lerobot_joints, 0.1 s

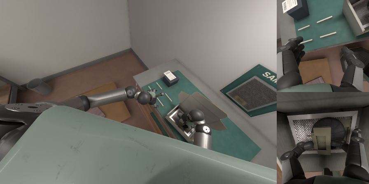R joints -16 4 9 112 -34 -88 152, 386 -285 60, 13 -9 -99, -57 -82 0, 42, tips 0 -33 130, 23 86 142, 0 26 130, -23 92 138. L joints 25 29 -60 114 -38 -64 132, 466 -19 168, 49 -32 -81, -83 -46 -33, 106, tips 0 63 145, 23 -61 147, 0 -61 147, -23 -61 146. Torso joints 915. Base. Head 16 60. Camera 118 18 825, 48 14 -86, 28 -96 0
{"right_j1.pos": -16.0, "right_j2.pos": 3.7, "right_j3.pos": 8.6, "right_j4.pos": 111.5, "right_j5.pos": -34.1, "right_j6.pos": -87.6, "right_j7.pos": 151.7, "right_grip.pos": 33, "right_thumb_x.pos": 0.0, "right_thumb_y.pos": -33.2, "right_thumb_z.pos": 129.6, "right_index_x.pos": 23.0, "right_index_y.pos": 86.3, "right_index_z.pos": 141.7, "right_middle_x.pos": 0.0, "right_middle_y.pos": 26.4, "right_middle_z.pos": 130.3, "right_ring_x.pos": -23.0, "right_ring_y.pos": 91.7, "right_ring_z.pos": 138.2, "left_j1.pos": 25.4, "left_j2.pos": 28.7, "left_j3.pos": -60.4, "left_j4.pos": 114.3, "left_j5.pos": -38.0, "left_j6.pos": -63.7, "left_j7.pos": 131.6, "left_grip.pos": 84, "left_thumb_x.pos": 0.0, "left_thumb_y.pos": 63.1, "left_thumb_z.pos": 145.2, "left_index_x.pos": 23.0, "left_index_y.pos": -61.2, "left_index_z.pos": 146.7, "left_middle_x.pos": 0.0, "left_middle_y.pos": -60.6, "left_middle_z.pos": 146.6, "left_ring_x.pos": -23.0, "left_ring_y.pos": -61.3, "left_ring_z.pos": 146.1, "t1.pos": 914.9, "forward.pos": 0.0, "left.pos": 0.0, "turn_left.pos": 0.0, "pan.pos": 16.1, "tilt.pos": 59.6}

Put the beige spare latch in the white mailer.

{"right_j1.pos": -16.0, "right_j2.pos": 3.4, "right_j3.pos": 8.8, "right_j4.pos": 111.9, "right_j5.pos": -34.1, "right_j6.pos": -87.9, "right_j7.pos": 151.5, "right_grip.pos": 21, "right_thumb_x.pos": 0.0, "right_thumb_y.pos": -31.2, "right_thumb_z.pos": 128.0, "right_index_x.pos": 23.0, "right_index_y.pos": 88.8, "right_index_z.pos": 139.7, "right_middle_x.pos": 0.0, "right_middle_y.pos": 24.4, "right_middle_z.pos": 130.3, "right_ring_x.pos": -23.0, "right_ring_y.pos": 91.5, "right_ring_z.pos": 138.6, "left_j1.pos": 25.4, "left_j2.pos": 28.7, "left_j3.pos": -60.3, "left_j4.pos": 114.3, "left_j5.pos": -38.0, "left_j6.pos": -63.7, "left_j7.pos": 131.6, "left_grip.pos": 84, "left_thumb_x.pos": 0.0, "left_thumb_y.pos": 63.0, "left_thumb_z.pos": 145.3, "left_index_x.pos": 23.0, "left_index_y.pos": -61.1, "left_index_z.pos": 146.8, "left_middle_x.pos": 0.0, "left_middle_y.pos": -60.2, "left_middle_z.pos": 146.5, "left_ring_x.pos": -23.0, "left_ring_y.pos": -62.1, "left_ring_z.pos": 146.0, "t1.pos": 914.9, "forward.pos": 0.0, "left.pos": 0.0, "turn_left.pos": 0.0, "pan.pos": 16.1, "tilt.pos": 59.6}
